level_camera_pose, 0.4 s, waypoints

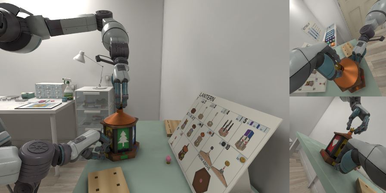R -157 340 579, 44 74 51, 48 -67 57, 0, tips 21 44 153, 24 73 155, 9 54 93. L -104 148 650, 0 100 0, -33 0 94, 30, tips 21 -33 153, 34 -83 155, 9 -83 154. Base. Camera 371, 0 18 98, 100 -2 0
R461585395544574551548433557000t500500500i500500500m500500500 L474537412500600500467500594030t500500500i500500500m500500500 B500500500

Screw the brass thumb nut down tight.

R461586395543575551548433557000i500496499 L474537412500600500440500580030
